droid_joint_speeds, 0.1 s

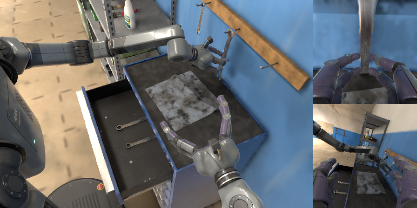R joints 18 26 11 97 -69 94 -167, 570 -189 534, 10 99 -7, 96 -8 28, 151, tips 22 -87 176, 22 87 176, -22 87 176, -22 -87 176. L joints 51 28 -39 77 -162 53 -56, 921 150 345, 87 0 -50, 0 -100 0, 23, tips 22 21 176, 22 -21 176, -22 -20 176, -22 20 176. Torso joints 788. Camera 317 -503 1091, 24 57 -79, 92 -40 0

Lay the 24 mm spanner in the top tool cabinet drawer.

[0.00, 0.00, 0.00, 0.01, 0.00, 0.00, 0.00, 0.00, 0.000, 0.000, 0.000, 0.000, 0.000, 0.000, 0.000, 0.000, 0.000, 0.000, 0.000, 0.000, 0.00, 0.00, 0.00, 0.01, 0.00, 0.00, 0.00, 0.96, 0.000, -0.064, -0.029, 0.000, 0.080, -0.039, 0.000, 0.080, -0.043, 0.000, -0.084, -0.032, 0.000]
